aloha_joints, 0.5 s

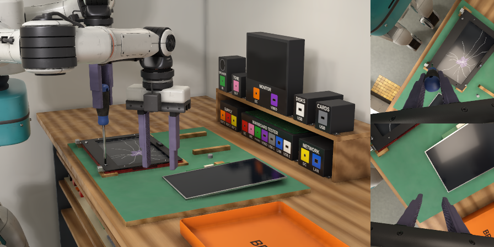R joints 104 71 -106 116 -87 85 -11, 395 -330 98, 0 0 -100, 82 -57 0, 50. L joints 99 -5 -81 95 -80 97 -121, 311 -104 191, 0 0 -100, 68 73 0, 31. Torso joints 333. Base. Camera 112 -1463 489, 28 93 -25, 96 -29 -2
[1.736, -0.096, -1.420, 1.653, -1.392, 1.688, -2.117, 0.24, 1.813, 1.236, -1.855, 2.030, -1.522, 1.483, -0.187, 0.39, 0.333, 0.000, 0.000, 0.000]

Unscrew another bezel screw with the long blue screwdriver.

[1.773, -0.094, -1.469, 1.655, -1.365, 1.641, -1.282, 0.00, 1.813, 1.237, -1.855, 2.029, -1.522, 1.483, -0.189, 0.39, 0.333, 0.000, 0.000, 0.000]
